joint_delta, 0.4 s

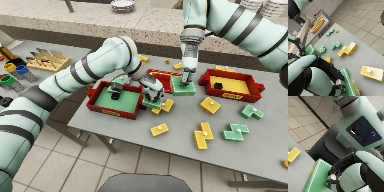R joints 95 47 -59 83 -111 148 21, 457 -116 242, 0 0 -100, -98 22 0, 7, tips 14 29 104, 21 49 106, 6 49 105. L joints 73 36 -44 108 115 -94 11, 429 -15 169, 0 0 -100, 9 100 0, 7, tips 12 -28 104, 20 -46 106, 5 -48 105. Torso joints 191. Base. Camera 178 6 521, 60 3 -80, 4 -100 -1

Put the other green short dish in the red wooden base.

R496505504507500497502493t500507498i500498499m500496498 L504496497499498500504493t501495498i499503499m500503499 B519576528
